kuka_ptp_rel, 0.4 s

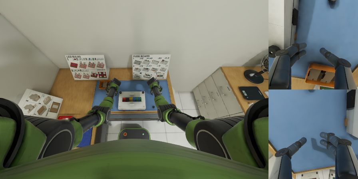R joints -7 19 52 -38 -85 -64, 535 -230 64, 0 0 -100, 17 99 0, 36, tips 0 -27 145, 12 26 146, -12 26 147. L joints -7 17 55 -38 -86 -65, 527 234 65, 0 0 -100, -18 98 0, 36, tips 0 27 146, 12 -26 147, -12 -26 147. Torso joints 841. Base. Head 0 63. Camera 103 -1 1027, 45 0 -89, 0 -100 0

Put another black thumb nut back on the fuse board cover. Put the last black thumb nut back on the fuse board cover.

R: PTP_REL {A1 -0.01, A2 -0.39, A3 0.67, A4 0.01, A5 -0.17, A6 -0.11}
R: GRIP(36.0)
L: PTP_REL {A1 -0.04, A2 -0.37, A3 0.65, A4 0.00, A5 -0.18, A6 -0.08}
L: GRIP(35.9)
SET_base({forward -75.8, left 12.1, turn_left 0.05})
